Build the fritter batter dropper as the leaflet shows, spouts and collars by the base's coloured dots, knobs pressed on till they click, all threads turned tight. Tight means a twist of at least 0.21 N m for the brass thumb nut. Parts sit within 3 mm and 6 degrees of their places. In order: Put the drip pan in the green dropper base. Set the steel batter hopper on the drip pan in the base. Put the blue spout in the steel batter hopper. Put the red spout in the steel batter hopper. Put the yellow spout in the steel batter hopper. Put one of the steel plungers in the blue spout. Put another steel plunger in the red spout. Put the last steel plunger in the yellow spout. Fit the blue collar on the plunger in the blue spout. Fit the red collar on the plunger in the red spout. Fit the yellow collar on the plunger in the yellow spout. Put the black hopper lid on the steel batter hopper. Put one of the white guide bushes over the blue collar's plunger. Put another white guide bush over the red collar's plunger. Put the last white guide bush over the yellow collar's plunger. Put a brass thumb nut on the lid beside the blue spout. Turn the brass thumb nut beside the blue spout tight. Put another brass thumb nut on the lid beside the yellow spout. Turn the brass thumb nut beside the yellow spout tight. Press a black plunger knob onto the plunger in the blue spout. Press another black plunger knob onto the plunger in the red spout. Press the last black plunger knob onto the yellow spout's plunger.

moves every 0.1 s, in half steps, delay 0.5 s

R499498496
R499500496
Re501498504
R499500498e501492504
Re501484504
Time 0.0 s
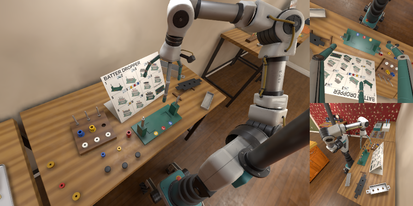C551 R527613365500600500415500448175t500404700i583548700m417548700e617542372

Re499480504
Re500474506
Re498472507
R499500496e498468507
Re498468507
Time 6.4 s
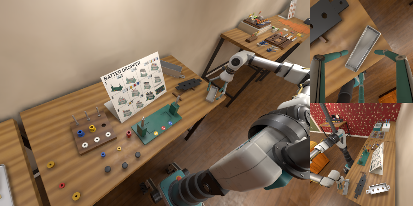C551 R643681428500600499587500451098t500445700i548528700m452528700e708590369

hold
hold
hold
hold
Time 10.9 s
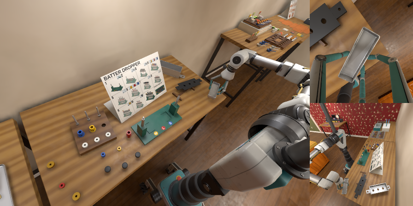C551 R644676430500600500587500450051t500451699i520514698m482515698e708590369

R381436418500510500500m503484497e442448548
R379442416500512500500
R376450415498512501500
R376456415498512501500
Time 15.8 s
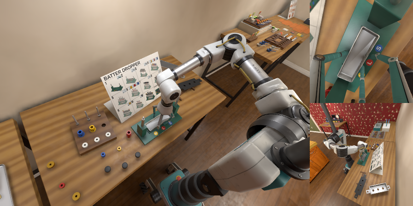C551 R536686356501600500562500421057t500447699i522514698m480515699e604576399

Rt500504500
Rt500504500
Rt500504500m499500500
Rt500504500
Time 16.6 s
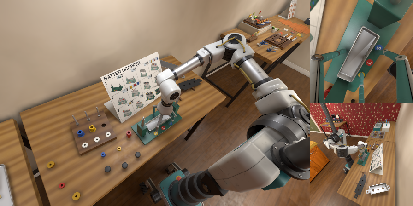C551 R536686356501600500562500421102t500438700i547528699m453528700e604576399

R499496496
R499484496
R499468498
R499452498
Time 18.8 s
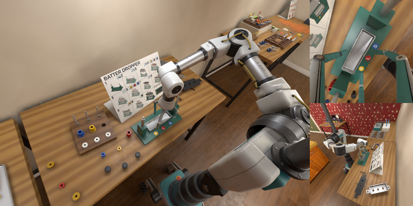C551 R536676356501600500562500421098t500444700i547528699m452528700e606571399

R500498467 B510493500
R499498465 B512493500
R497498464 B512493500
R496498462e477492490 B513492500
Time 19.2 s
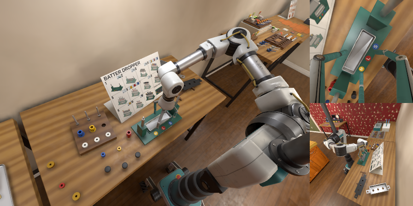C551 R536676356501600500562500421098t500444700i547528699m452528700e605571401

R498498459 B513492500
R499498459 B513491500
R499500459 B513491500
R498498459 B513492500
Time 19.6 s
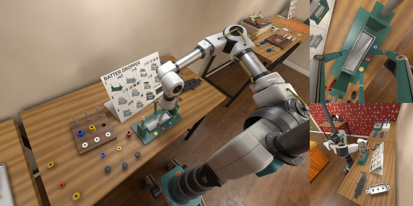C551 R536676357501600500562500421098t500444700i547528699m452528700e603570405

R498498461 B512492500
R497498464 B512493500
R499498465 B511493500
R499498471 B509494500
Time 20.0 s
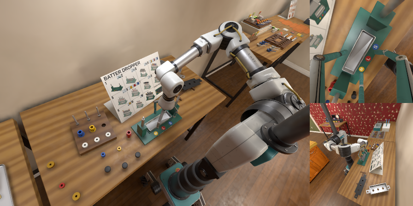C551 R536676357501600500562500421098t500444700i547528699m452528700e598569410

R499498473 B508495500
R500498475 B507496500
R497500482 B505496500
R498500486 B503497500
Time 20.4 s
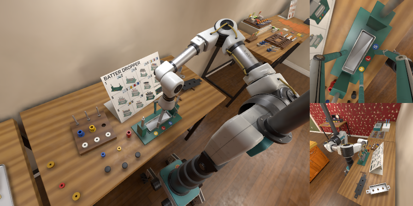C551 R536676357501600500562500422098t500444700i547528699m452528700e593569414

hold
R500498494
hold
hold
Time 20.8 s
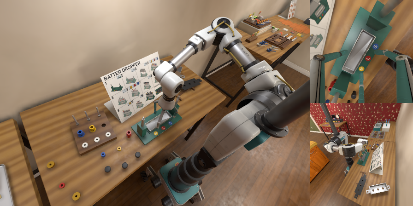C551 R536676356501600500562500421098t500444700i547528699m452528700e590568417

hold
R499472498t500497500i503501500m497502500
R499440498t500492500i508504500m492504500
R499400498t500487500i512507500m488507500
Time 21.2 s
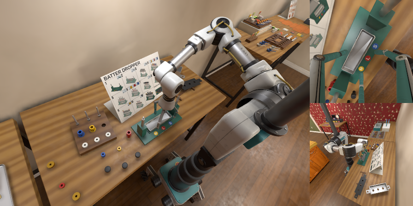C551 R536676356501600500562500421098t500444700i547528699m452528700e589568417

R501378502t500488500i511507500m489506500
R504372522500506500500i507504500
R509380549500512500500
R514394585500520500500
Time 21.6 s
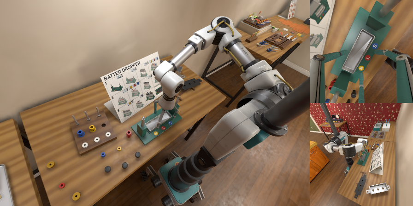C551 R536673356501600500562499421101t500442700i549528699m451529700e590568417

R519410613500526500500
R523428633500530500500e609486521
R525444640499532498500e602492517
R524458647501534498500e588502514
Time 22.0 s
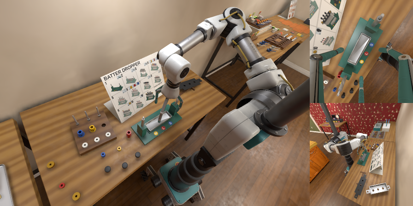C551 R536652358500600500560500420129t500429700i561536700m439535700e597558417

R525468649502534499500e580510512
R523476651502534499500
R525484651502534499500
R526492652502534499500
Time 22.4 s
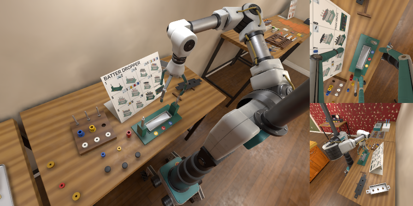C551 R540637380500600499546500411129t500429700i562536700m438535700e615553421

R526498652502534499500
R526504652502536499500
R525510651502536499500
R525518651504534499500e500524508
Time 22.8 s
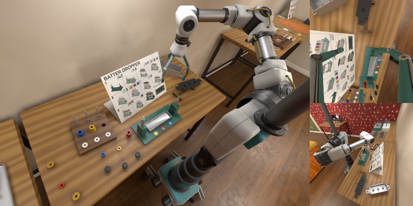C551 R545631408500600499526499404129t500429700i562536700m438535700e631554424

R525524649504534499500e490526509
R524534647504534499500e480530509
R523546643502534499500e470538510
R522564631502530501500
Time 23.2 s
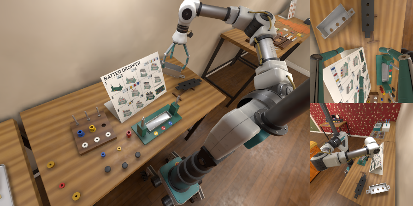C551 R549631436500600498504498400129t500429700i562536700m438535700e637558425

R519580613502526501500
R515596579504518499500
R508606546504510499500
R502610516
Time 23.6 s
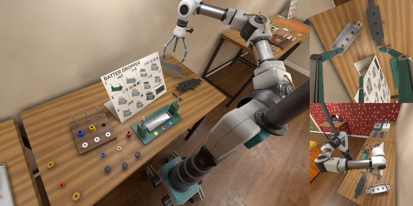C551 R554636464500600499482499402129t500429700i562536700m438535700e636563427

R501602502502502501500
R499578496
R499550496
R499524496
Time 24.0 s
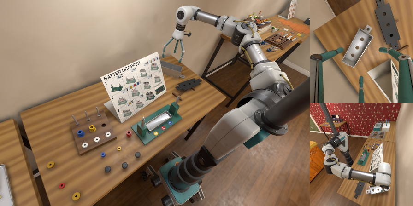C551 R557652484500600499468499405129t500429700i562536700m438535700e629572429

R499510496
R499502496
hold
hold
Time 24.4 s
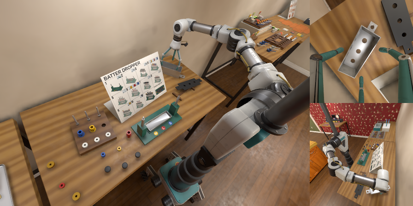C551 R557670486500600500467500406129t500429700i562536700m438535700e627582431

hold
hold
hold
hold
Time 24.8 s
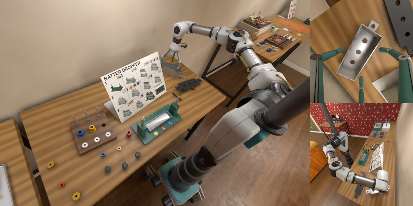C551 R557672486500600500467500406129t500429700i562536700m438535700e627583431

hold
R501496496
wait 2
R499496496
hold
R499500496
R498514494
R497528490
R498536492
R498532494
R499520496
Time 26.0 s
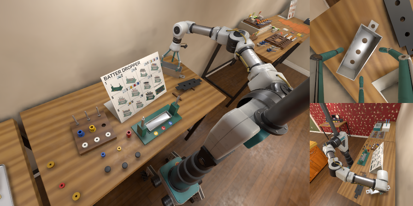C551 R557672485500600500467500406129t500429700i562536700m438535700e628583431

hold
hold
hold
R501498496t500504500i496498500m504498500
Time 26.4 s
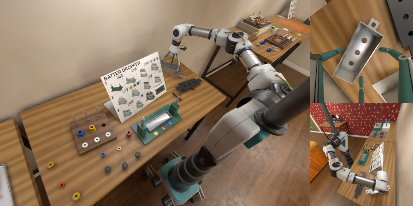C551 R557677485500600500467500406129t500429700i562536700m438535700e627585431

hold
Rt500504500i496498500
Rt500504500i496498500m504498500
Rt500504500i496497500m504498500
Rt500504500i496497500m504498500
Rt500499500i496497500m504498500
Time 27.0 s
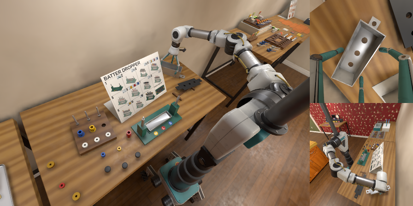C551 R557679485500600500467500406128t500429700i561535700m439535700e627587431

Ri496498500m504498500
Ri496498500m504498500
Ri496498500m504498500
Ri496498500m504497500
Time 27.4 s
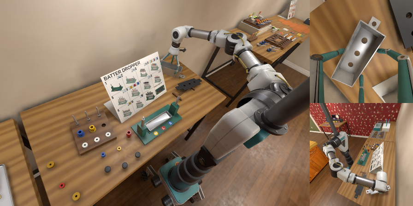C551 R557679485500600500467500406115t500434700i555532700m445532700e627587431

Ri496498500m504497500
Ri496498500m504497500
Ri496497500m504498500
Ri496497500m504498500
Ri496498500m504498500
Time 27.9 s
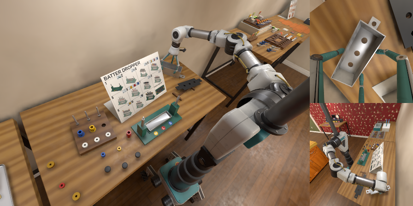C551 R557679484500600500467500406108t500433700i550528700m450529700e627587431

Ri496498500m504497500
Ri500500499m504497500
Ri501500500m504497500
Rm504497500
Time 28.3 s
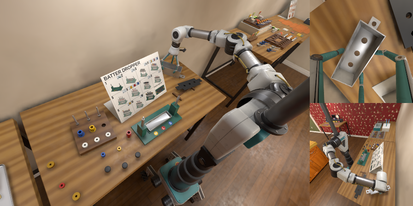C551 R557679484500600500467500406101t500433700i545526700m455526700e627587431

Rm504497500
Rm504497500
hold
Rm504496500
hold
Rm504496499
hold
Rm504496499
Rt500504500i496498499
Rt500509500i489494499m509493498
Rt500514500i484491498m515489497
Rt500514500m515489497
R499482498t500518500i490490498m514486497
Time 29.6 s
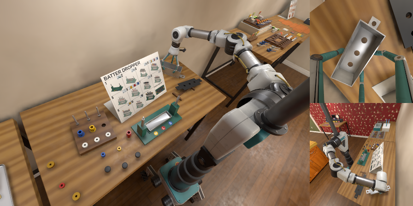C551 R557679484500600500467500406094t500432700i543525700m463523700e627587431

R499456498t500517500i494489499m510486498
R499414496t500516500i495489499m508485498
R498374494i497489499m506484498
R498346494
R499334496m504484498e491428490
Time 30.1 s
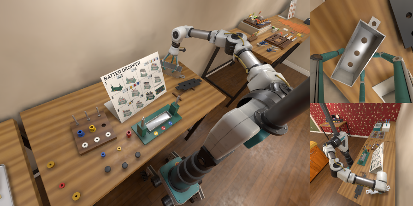C551 R557679484500600500467500406083t500435699i533523699m469522699e627587431

R497332495e484424486
R498334494i498490499m503484498
R498338494
R501346496i500489499
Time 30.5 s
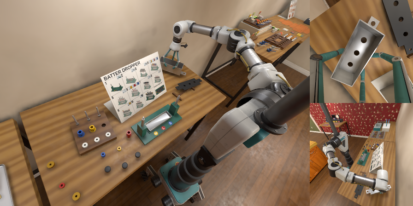C551 R557668485500600500467500406081t500434699i532521699m471522699e629581431

R498366486501496498500
R496392468501492498500
R488418433501486498500
R483440395500478500500
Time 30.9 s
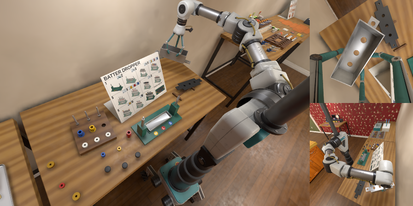C551 R557638485500600500467500406081t500433699i532520699m471520699e628567428

R478460363500470500500
R476476345500466500500
R474490339500464500500
R472498340500464500500e529484492
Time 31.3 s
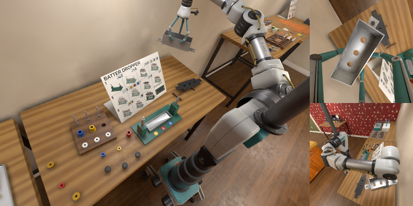C551 R557614483500600500469500405081t500432699i532520699m471520699e624557425

R474506339500464500500e517486493
R474510339498464501500e507488494
R474514339498464501500
R473518342498464501500
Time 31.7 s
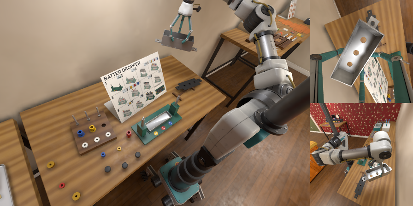C551 R553606461500600500485500401081t500432699i532520699m471520699e633551423

R473520342500464500500
R473524342499464498500
R475526343498466499500
R475530343498466501500e444490490
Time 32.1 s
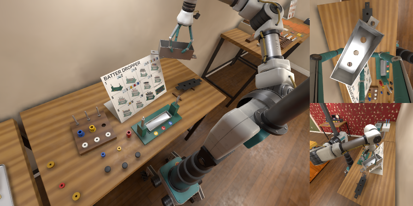C551 R549608432500600501508501400081t500432699i532520699m471520699e636547421

R476534345498466501500e434490486
R476536345500466500500e423490483
R477540357500468500500e418494480
R480542377498472501500e425500481
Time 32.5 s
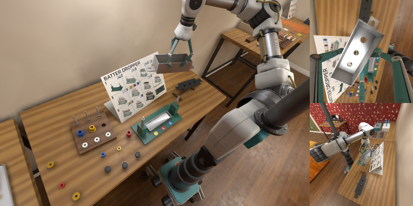C551 R544612404500600501530501405081t500432699i532520699m471520699e631546420

R486536407498478501500
R492528440498486501500
R496518468
R498508486501498502500
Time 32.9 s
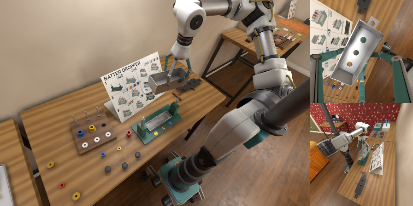C551 R540619376501600501550500414081t500432699i532520699m471520699e617543417

R498502494
hold
hold
hold
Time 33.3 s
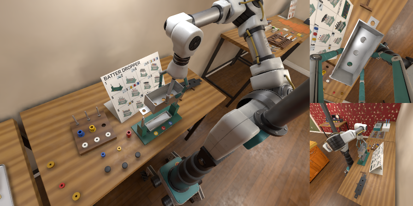C551 R537627357501600500563499422081t500432699i532520699m471520699e605543413

hold
hold
hold
hold
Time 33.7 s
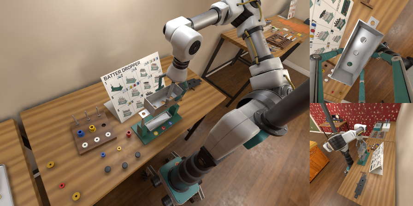C551 R537629356500600500563500423081t500432699i532520699m471520699e603544413

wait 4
R499498496
hold
hold
hold
R500514494501500498500
R502532491
R500540492499500498500
R500534494499500498500t499519501i500490499m505486498
